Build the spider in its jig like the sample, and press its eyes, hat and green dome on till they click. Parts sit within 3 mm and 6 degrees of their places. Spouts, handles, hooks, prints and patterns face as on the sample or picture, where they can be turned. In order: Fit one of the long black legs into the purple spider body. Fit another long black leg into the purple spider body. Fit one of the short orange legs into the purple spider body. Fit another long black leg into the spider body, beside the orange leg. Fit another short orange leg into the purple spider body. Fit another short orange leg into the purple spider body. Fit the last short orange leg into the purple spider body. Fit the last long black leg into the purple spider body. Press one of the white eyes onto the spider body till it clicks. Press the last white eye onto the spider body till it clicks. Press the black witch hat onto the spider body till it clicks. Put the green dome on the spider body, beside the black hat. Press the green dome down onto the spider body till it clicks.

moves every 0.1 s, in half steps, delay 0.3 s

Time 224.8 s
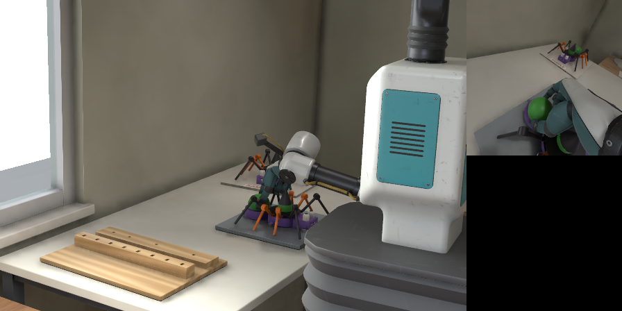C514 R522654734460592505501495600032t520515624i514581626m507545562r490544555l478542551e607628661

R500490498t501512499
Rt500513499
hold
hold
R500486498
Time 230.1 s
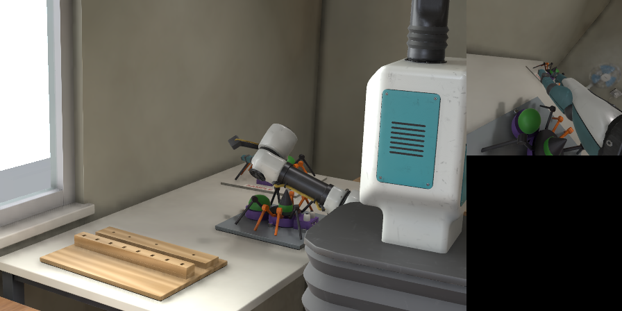C514 R522642733492594533502467594030t563599577i527642599m504646609r482640603l460612595e588634652

Rt470456502i497430508m503422454r507410465l516426479
Rt470463493m502464454r505444447l513446459
Rt481477493i501483497r502484461l509478465
Rt491490496i501494498m500499493l504497485
Rt497497499m500500497l501500494
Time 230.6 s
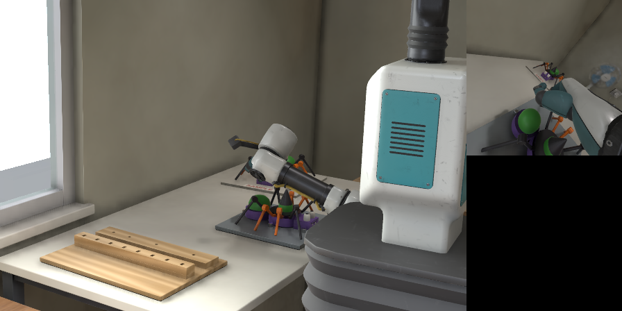C514 R522642733492594533502467594000t542570588i516566628m505551599r488556606l468560599e588634652

R501500496t498498499r500500499
R501504492i500501500
R501510492
R499512492t499500500i499502501
R499514494
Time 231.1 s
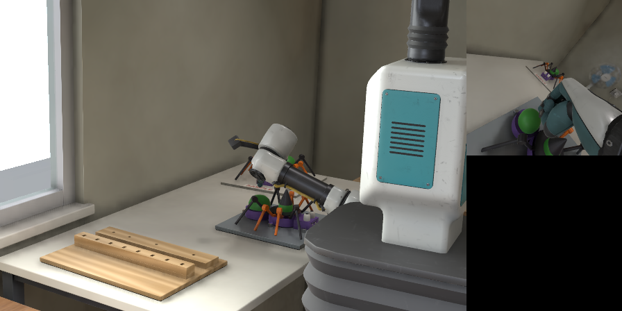C514 R522642733492594533502467594000t523545581i518547624m506544574r490540567l477539561e588634651

R499512496
R502510498
R500508498
R500506498i500499500
R500506498
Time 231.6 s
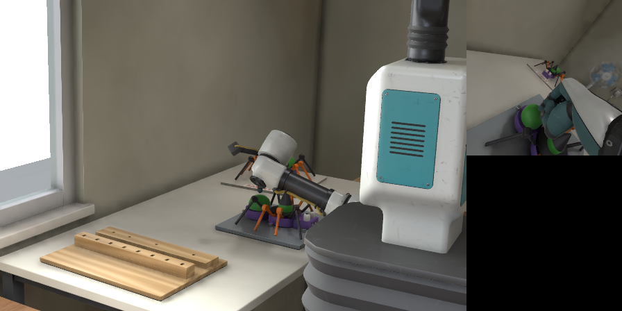C514 R522646732492594533502467594000t521544581i517548625m506544574r490541567l477539560e589635650

R500506500
R500508500
R500512500500500500500
R500514500
R500516500i500501500
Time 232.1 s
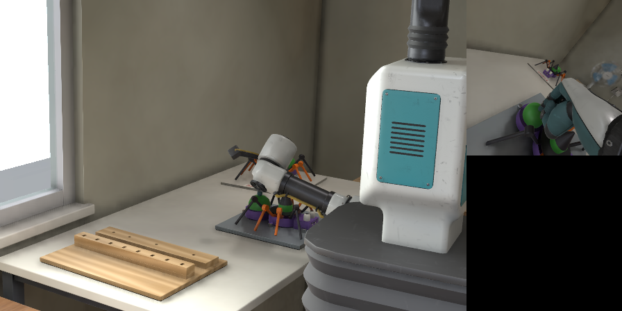C514 R522648732491594533502467594000t521544581i517548624m506544574r490541567l477539560e589635649

hold
Ri500502501
Ri500501500
hold
Ri499503501
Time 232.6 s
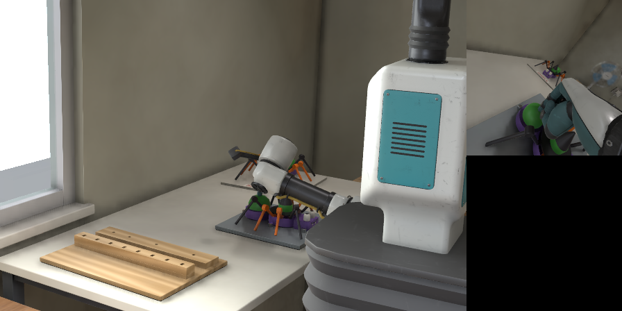C514 R522648732491593534502466594000t521544581i517547624m506544574r490541567l477539560e589635649

Ri500501501
R500516498i500502501
R500520498i499503501
R500522500
R500526500
R500528502
hold
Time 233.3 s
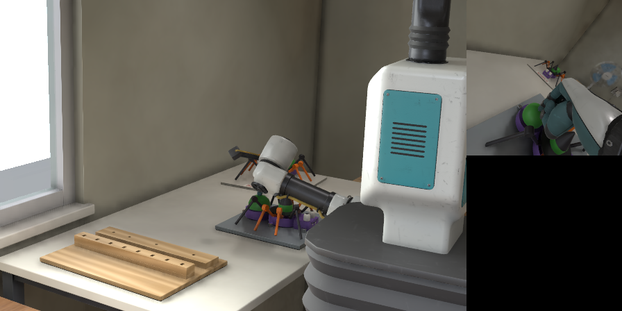C514 R522648732490593535502465594000t521544581i517548625m506544574r490541567l477539560e589635649

hold
hold
R500528500
R500528498
hold
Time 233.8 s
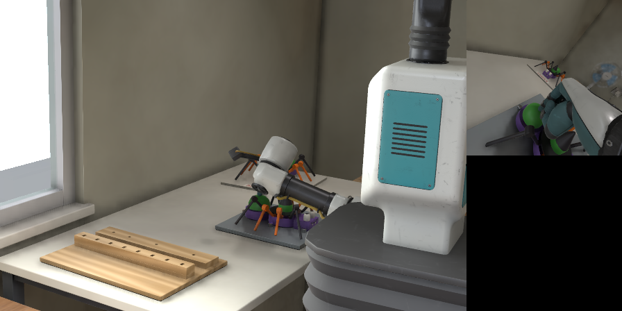C514 R522648732490593535502465594000t521544581i517548625m506544574r490541567l477539560e590635649

R500530498
R502530498
R501530496i500501500
hold
R502530498
Ri501496498
